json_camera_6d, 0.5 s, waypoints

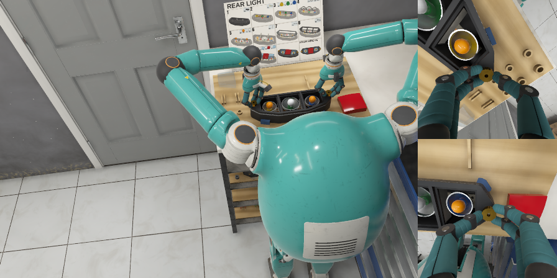R 466 -181 1493, 12 60 79, 97 -23 2, 13, tips 0 -15 144, 12 17 145, -12 13 145. L 174 -145 1511, 12 62 78, -68 62 -39, 14, tips 0 16 144, 12 -16 145, -12 -13 145. Base. Camera 2099, -12 -60 -79
{"right": {"position": [0.466, -0.181, 1.493], "rotation": [-0.191, -0.766, 0.614, 0.974, -0.225, 0.021], "gripper": 0.013, "thumb": [0.000, -0.015, 0.144], "index": [0.012, 0.017, 0.145], "middle": [-0.012, 0.013, 0.145]}, "left": {"position": [0.174, -0.145, 1.511], "rotation": [0.725, 0.484, -0.489, -0.679, 0.622, -0.390], "gripper": 0.014, "thumb": [0.000, 0.016, 0.144], "index": [0.012, -0.016, 0.145], "middle": [-0.012, -0.013, 0.145]}, "base": [0.000, 0.000, 0.000]}

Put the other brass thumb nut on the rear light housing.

{"right": {"position": [0.465, -0.182, 1.496], "rotation": [-0.196, -0.766, 0.612, 0.974, -0.227, 0.027], "gripper": 0.026, "thumb": [0.000, -0.023, 0.145], "index": [0.012, 0.024, 0.146], "middle": [-0.012, 0.022, 0.146]}, "left": {"position": [0.175, -0.146, 1.512], "rotation": [0.729, 0.480, -0.488, -0.674, 0.626, -0.392], "gripper": 0.026, "thumb": [0.000, 0.023, 0.145], "index": [0.012, -0.023, 0.146], "middle": [-0.012, -0.021, 0.146]}, "base": [0.000, 0.000, 0.000]}
